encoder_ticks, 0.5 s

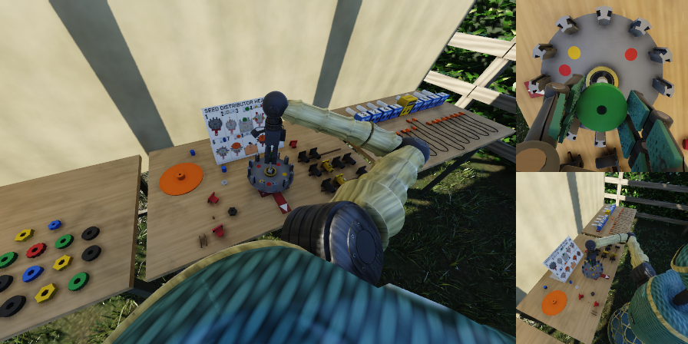R joints 127 109 63 135 88 105 -2, 395 -536 982, 0 0 -100, 50 -87 0, 51. Torso joints 646. Base. Head -52 48. Camera 99 -63 1492, 41 -53 -74, -79 -62 0
3497,3290,2766,3584,3049,3238,2029,51,646,0,0,2048,1457,2594

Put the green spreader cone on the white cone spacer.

3485,3298,2744,3586,3024,3214,2023,43,646,0,0,2048,1458,2594
